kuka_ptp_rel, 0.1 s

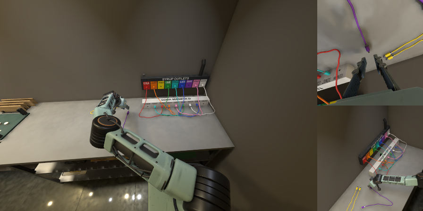R joints -62 81 -60 57 51 43 28, 687 378 85, 50 -7 -86, 15 99 0, 29. Torso joints 416. Base. Head -4 44. Camera 2 129 756, 72 -5 -69, -7 -100 0

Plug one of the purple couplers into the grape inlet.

PTP_REL {A1 -0.05, A2 0.89, A3 0.56, A4 0.06, A5 0.16, A6 -1.01, A7 0.29}
GRIP(23.5)
